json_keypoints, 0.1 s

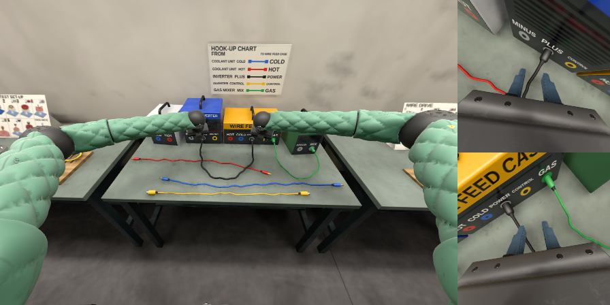R 901 -151 930, 49 -16 -86, -31 -95 0, 34. L 916 229 923, 49 17 -85, 33 -94 1, 34. Base. Head 3 40. Camera 151 6 1473, 75 4 -65, 5 -100 0
{"right": {"points": [842.6, -131.7, 1033.5, 909.1, -125.3, 930.3, 892.4, -176.3, 930.3]}, "left": {"points": [856.3, 209.1, 1025.7, 924.5, 203.7, 923.5, 906.6, 254.3, 923.0]}, "base": [0.0, 0.0, 0.000], "head": [0.051, 0.703]}

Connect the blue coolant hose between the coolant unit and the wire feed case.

{"right": {"points": [820.2, -171.2, 1030.1, 886.8, -175.3, 926.8, 862.4, -223.1, 926.9]}, "left": {"points": [833.7, 211.7, 1030.6, 900.9, 217.2, 927.8, 875.7, 264.5, 927.8]}, "base": [-0.1, 0.0, 0.000]}
